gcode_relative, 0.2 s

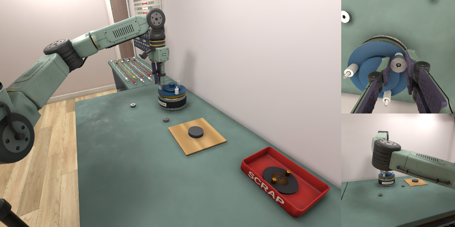R 781 85 128, 0 0 -100, 11 99 0, 23. Base. Camera 319 -465 403, 58 61 -54, 71 -70 -4

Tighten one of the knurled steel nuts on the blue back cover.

G91 G1 X0.9 Y-0.3 Z-0.5 A-0.1 B-0.1 C0.0 S38.2
